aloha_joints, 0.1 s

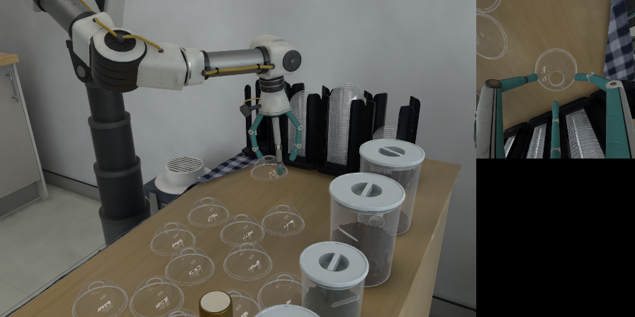R joints 57 12 -76 73 -122 81 117, 518 90 66, 5 8 -100, -51 86 5, 79, tips 0 -48 199, 42 26 200, -35 20 199. Torso joints 506. Base. Camera 1008 -868 579, -49 76 -42, 85 52 -4
[0.999, 0.211, -1.320, 1.276, -2.138, 1.420, 2.048, 0.45, 0.000, -0.048, 0.199, 0.042, 0.026, 0.200, -0.035, 0.020, 0.199, 0.506, 0.000, 0.000, 0.000]

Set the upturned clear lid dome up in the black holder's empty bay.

[1.043, 0.237, -1.319, 1.415, -2.091, 1.503, 2.030, 0.37, 0.000, -0.041, 0.198, 0.036, 0.017, 0.199, -0.034, 0.020, 0.199, 0.506, 0.000, 0.000, 0.000]
